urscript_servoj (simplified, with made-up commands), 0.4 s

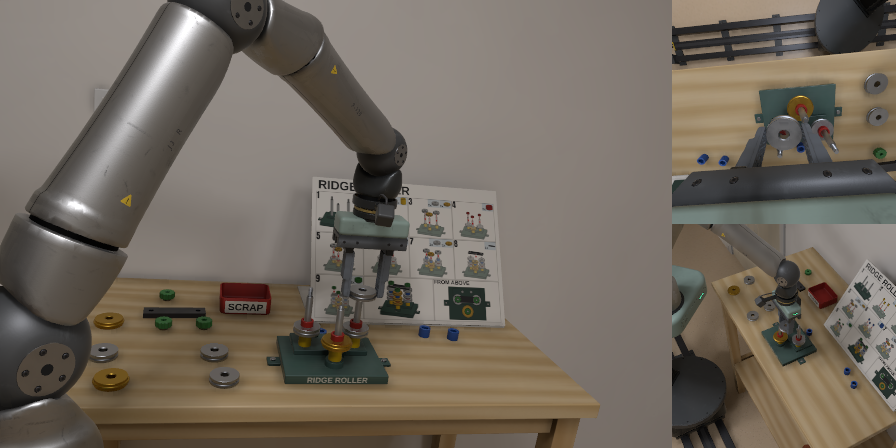R joints 8 25 2 97 -1 58 -51, 556 -55 990, -1 0 -100, -72 70 0, 45. Torso joints 494. Base. Camera -213 -494 1319, 81 53 -25, 57 -81 12
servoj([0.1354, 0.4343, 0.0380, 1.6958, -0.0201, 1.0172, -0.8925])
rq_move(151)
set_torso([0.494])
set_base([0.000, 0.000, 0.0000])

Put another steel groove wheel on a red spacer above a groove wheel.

servoj([0.0874, 0.5168, 0.0483, 1.5503, -0.0273, 1.0769, -0.8347])
rq_move(176)
